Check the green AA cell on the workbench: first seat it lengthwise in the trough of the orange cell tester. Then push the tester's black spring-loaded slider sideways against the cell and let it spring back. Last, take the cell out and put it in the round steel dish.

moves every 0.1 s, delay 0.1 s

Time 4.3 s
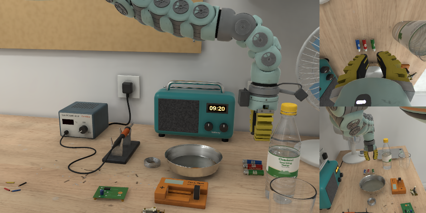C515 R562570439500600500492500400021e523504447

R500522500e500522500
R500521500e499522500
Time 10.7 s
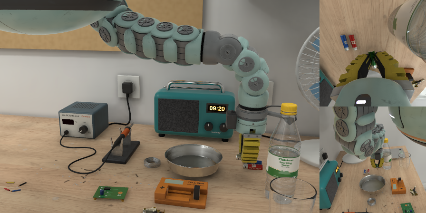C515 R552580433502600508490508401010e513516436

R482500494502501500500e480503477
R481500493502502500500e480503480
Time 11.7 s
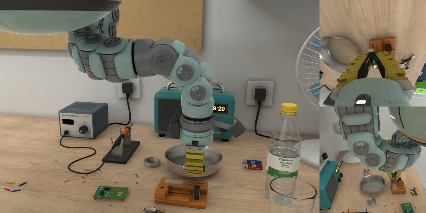C515 R518579414503599515481515403010e478521412

R480504481e483505497
R490510490
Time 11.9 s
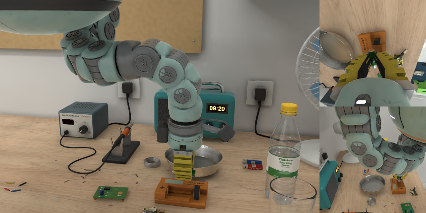C515 R512579408504599516479517404010e472523411

R497511497
hold
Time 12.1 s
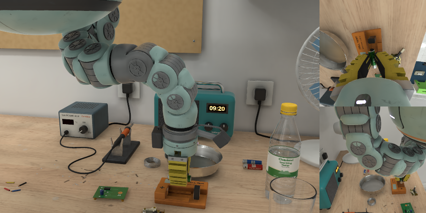C515 R511581407504599517479517404010e470524411

R501500500500500500500
hold
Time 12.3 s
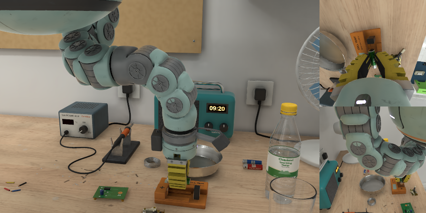C515 R511582407504599516479517404010e470524411

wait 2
R500500500
hold
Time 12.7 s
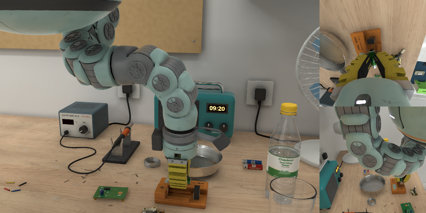C515 R511582407504599517479517404010e470524411

hold
R501511499
R502521497500501500500
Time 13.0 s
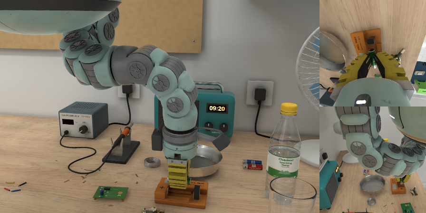C515 R511582407504599517479517404010e470524411

R501519498
R500509499
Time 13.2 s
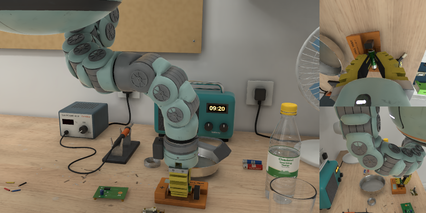C515 R512587406504598517478517404010e471527412

R500503499
R500502499500500500505
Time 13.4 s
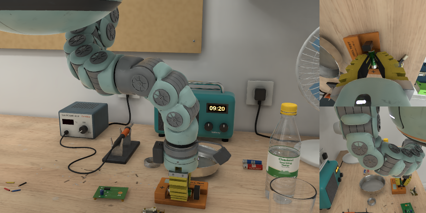C515 R512589406504598517478517404010e472528412

hold
hold
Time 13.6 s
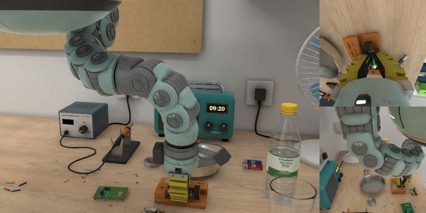C515 R512589406504598517478517404010e472528412

hold
hold
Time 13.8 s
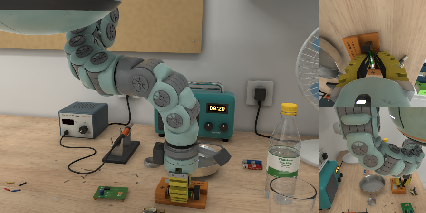C515 R512589406504598517478517404015e472528412

hold
R500498500500500500508
